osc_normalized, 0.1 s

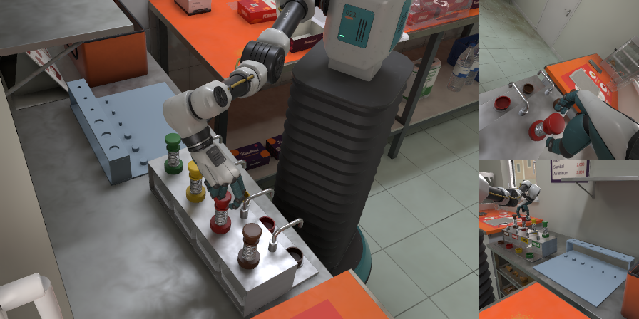R 647 -58 1026, 1 1 -100, 13 99 1, 54, tips 15 12 124, 26 81 125, 7 81 125, -10 42 59, -22 41 53. Base. Camera 1319 331 1834, -66 -35 -67, -52 85 7

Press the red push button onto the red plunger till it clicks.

[0.000, 0.000, 0.000, 0.000, 0.000, 0.000, -0.12, 0.000, 0.000, 0.000, -0.006, -0.010, 0.000, 0.000, 0.000, 0.000, 0.000, 0.008, -0.001, -0.001, 0.008, -0.003, 0.000, 0.000, 0.000]
